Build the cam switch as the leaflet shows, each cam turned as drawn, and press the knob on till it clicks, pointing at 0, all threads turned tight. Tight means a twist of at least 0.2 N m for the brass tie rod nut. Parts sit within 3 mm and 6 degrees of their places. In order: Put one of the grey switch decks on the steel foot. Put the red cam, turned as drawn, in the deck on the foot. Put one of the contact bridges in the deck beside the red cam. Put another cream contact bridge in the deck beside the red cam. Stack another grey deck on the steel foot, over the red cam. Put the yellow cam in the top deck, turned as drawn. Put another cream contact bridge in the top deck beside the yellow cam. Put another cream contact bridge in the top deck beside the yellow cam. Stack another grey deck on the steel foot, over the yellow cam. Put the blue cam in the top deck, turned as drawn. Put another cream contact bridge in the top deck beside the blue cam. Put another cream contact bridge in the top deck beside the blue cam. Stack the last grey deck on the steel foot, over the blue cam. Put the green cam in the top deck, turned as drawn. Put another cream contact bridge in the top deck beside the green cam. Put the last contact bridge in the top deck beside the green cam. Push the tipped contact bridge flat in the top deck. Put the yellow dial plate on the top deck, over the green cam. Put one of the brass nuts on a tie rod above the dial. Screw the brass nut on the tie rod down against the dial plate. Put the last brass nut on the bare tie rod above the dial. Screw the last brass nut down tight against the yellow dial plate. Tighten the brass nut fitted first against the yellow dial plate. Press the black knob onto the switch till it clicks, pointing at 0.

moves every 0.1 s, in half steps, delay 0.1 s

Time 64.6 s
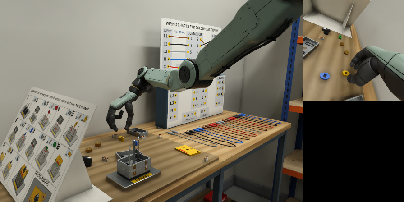C511 R471583516501600493404499471030t519531649i531580650m508581650r487548579e542517461

R504536493
R504534493
R503526495
R501520498
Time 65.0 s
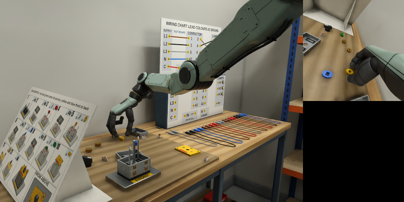C511 R472590515501600493404499471030t519531649i531580650m508581650r487548579e543518461

R500512500
hold
hold
Rt500503500i500499500m500499500
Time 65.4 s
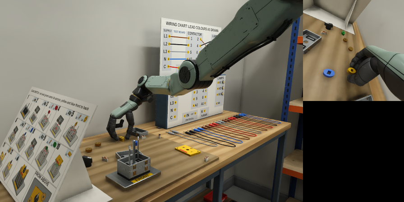C511 R472593515501600493404499471030t519531649i531580650m508580650r487548579e543518461

Rt500506500i500496500m500495500
hold
Rt500505500i500496500m500495500
Rt500505500i500496500m500495500
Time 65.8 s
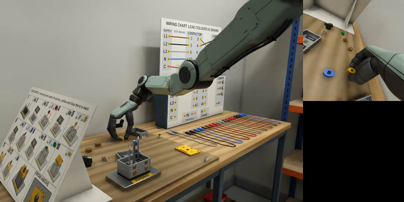C511 R472593515501600493404499471021t519536649i531577650m508576650r487548579e543518461

Ri500496500
Rt500502499i500499500m500499500
Rt501506498i500498499m500497499r500500498
Rt501510497i499496499m500495498r500500496
